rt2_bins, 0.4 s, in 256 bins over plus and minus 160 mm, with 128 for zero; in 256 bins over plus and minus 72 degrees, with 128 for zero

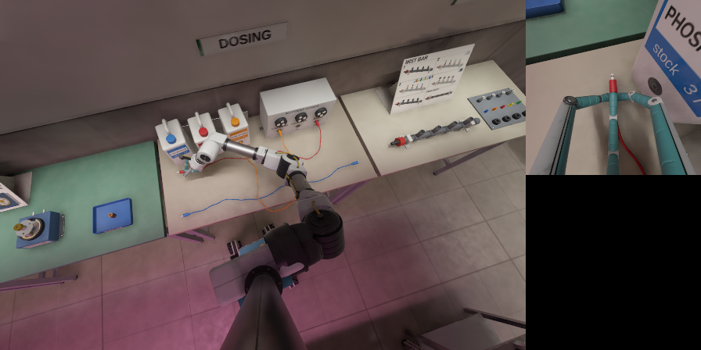R 590 179 9, 24 54 -81, 63 -72 -29, 8, tips 0 -8 200, 8 6 199, 12 -7 185. Base. Camera 35 -27 1079, 33 -14 -93, -39 -92 0

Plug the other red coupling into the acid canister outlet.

0 127 127 159 128 128 114 255 128 128 128 128 128 128 128 128 128 128 128 128
